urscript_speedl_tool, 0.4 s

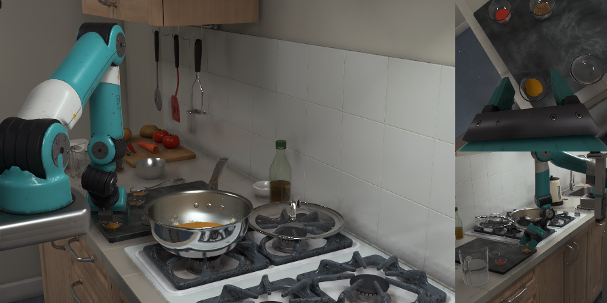R -304 588 1483, -2 73 68, 100 0 2, 67. Camera 1552, 0 27 96, 100 1 0

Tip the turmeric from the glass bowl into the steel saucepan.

speedl(in_tool([-0.002, 0.001, 0.009, 0.00, 0.00, 0.00]), a=5)
rq_move(73)
